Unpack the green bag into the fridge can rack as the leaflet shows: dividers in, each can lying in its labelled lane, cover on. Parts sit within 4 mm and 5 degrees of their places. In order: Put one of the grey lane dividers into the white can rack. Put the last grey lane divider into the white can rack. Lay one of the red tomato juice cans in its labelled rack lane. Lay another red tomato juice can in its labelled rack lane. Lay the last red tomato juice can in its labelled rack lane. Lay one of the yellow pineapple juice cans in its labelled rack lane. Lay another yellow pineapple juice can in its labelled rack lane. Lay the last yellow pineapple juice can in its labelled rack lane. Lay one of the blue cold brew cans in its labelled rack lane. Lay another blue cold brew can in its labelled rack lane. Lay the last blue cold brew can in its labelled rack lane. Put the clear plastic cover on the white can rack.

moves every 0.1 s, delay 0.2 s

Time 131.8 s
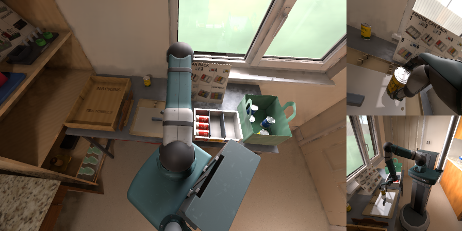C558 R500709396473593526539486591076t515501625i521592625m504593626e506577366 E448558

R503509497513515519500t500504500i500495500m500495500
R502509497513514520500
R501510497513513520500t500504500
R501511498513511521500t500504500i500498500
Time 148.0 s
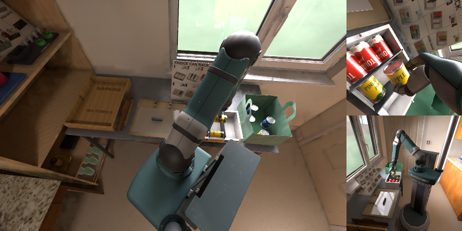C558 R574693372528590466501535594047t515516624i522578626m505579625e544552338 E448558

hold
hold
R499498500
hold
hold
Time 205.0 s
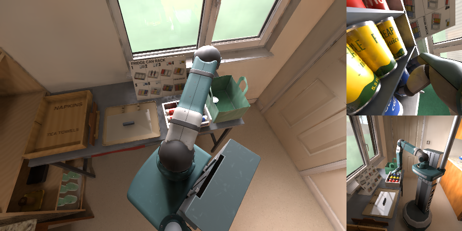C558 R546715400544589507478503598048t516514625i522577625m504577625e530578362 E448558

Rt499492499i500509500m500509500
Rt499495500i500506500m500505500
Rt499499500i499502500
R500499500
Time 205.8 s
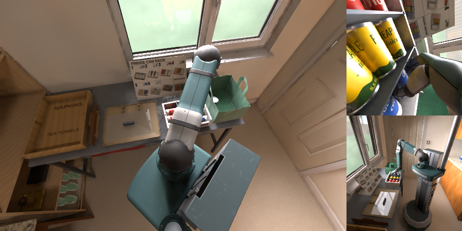C558 R546713401544589507478503598063t515508624i521585625m504585626e530576362 E448558

R499450501500501501500
R499447503500502502500
R499446506499502503500
R500446507498503504500
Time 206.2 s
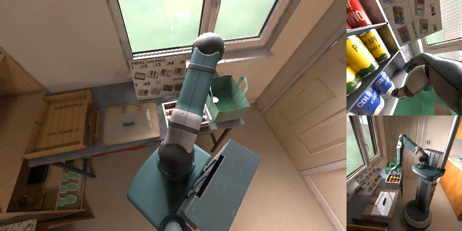C558 R545697401544589508478502598067t515506625i521588625m504588626e527560354 E448558

R503446509498504504500
R507447510498505505500
R513449512498508506500
R520452514497510506500
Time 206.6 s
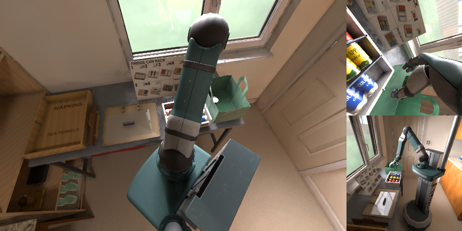C558 R545673404540592504482503598070t515504624i521589625m504589625e521542339 E448558

R531461517496512507500
R542473519496515508500
R549491520496517509500
R551507519496519510500
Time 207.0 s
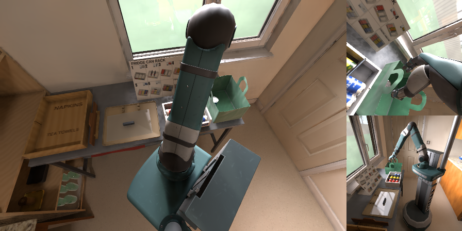C558 R553653410531595495496506600070t515504624i521589625m504589625e520535329 E448558

R546523517497521512500
R538535515497523512500
R529545512498522512500
R521551509499521511500
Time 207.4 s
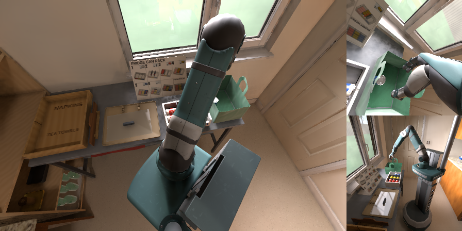C558 R572655418512598482523514596070t515504624i521589625m504589625e530544337 E448558

R512554506499516508500
R506554504500510505500
R500553501501505502500
R495549499501501500500
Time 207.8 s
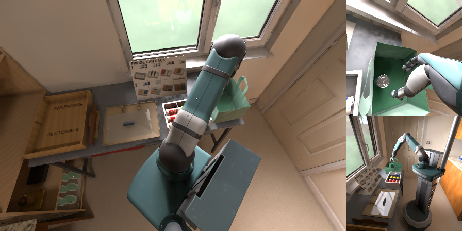C558 R581675422490597478547524585070t515504624i521589625m504589625e540561348 E448558

R489538497501498499500
R486526497
R490514498
R496504499500499500500
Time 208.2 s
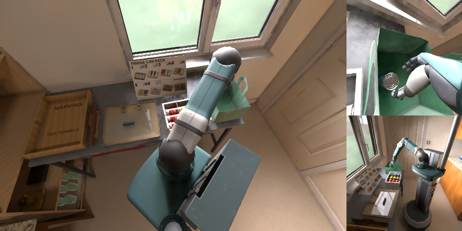C558 R579696422487597479549525583070t515504624i521589625m504589625e543574354 E448558

hold
hold
R499507500t500501500i500499500
R500514500
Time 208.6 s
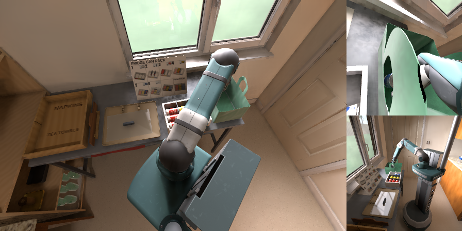C558 R577699421488597479548524584070t515504624i521589625m504589625e543575355 E448558

R500519500t500508500i500495500m500497500
R500521500t500504500m500495500
R500520500t500511500i500488500m500488500
R500516500t500511500i500488500m500488500
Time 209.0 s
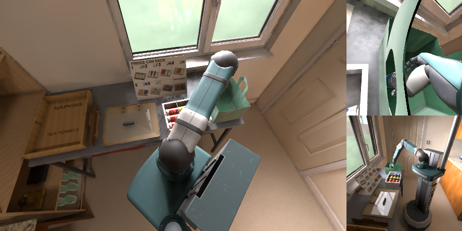C558 R577704421488597479548525584067t515506624i521587625m504589626e544579356 E448558

R500509500t500511500i500490500m500489500
Rt500504499i500497499m500498499
Rt501520497i499488498m500494498
Rt503534491i499479495m500490496
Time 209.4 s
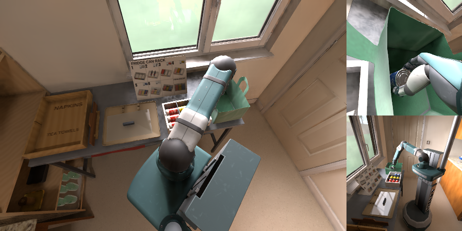C558 R577711422488597479548524584051t515513625i521578626m504578626e544584358 E448558

Rt503538489i499476494m500488496
Rt504539488i499473493m501485496
hold
hold
